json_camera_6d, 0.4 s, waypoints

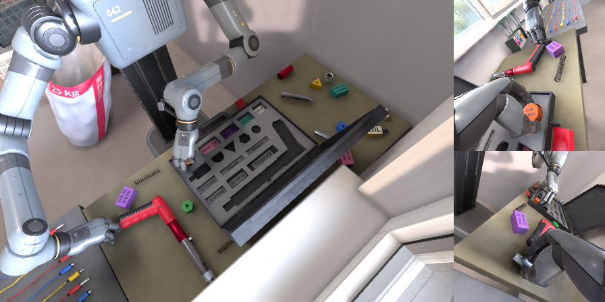R -365 252 736, 7 45 89, 84 -51 19, 14, tips 17 30 123, 25 61 125, 6 60 124, -13 42 57. L -137 27 813, 6 43 90, 17 -89 42, 33, tips 18 -20 124, 26 -71 124, 6 -70 124, -14 -42 57. Base. Camera 758, -7 -45 -89
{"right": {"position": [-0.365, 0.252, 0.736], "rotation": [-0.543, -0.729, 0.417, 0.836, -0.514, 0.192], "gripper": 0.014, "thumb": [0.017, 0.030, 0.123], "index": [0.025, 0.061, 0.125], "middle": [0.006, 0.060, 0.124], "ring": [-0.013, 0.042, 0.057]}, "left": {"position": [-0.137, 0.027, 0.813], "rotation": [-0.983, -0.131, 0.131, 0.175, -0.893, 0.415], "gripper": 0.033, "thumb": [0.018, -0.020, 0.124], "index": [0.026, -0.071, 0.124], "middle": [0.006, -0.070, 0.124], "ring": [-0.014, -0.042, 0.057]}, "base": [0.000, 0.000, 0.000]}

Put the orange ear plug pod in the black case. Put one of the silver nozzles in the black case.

{"right": {"position": [-0.366, 0.247, 0.726], "rotation": [-0.543, -0.729, 0.417, 0.836, -0.513, 0.192], "gripper": 0.000, "thumb": [0.019, 0.043, 0.119], "index": [0.024, 0.054, 0.123], "middle": [0.006, 0.055, 0.122], "ring": [-0.013, 0.041, 0.057]}, "left": {"position": [-0.137, 0.028, 0.814], "rotation": [-0.983, -0.132, 0.131, 0.175, -0.895, 0.410], "gripper": 0.035, "thumb": [0.017, -0.019, 0.124], "index": [0.026, -0.072, 0.124], "middle": [0.006, -0.071, 0.124], "ring": [-0.013, -0.042, 0.057]}, "base": [0.000, 0.000, 0.000]}
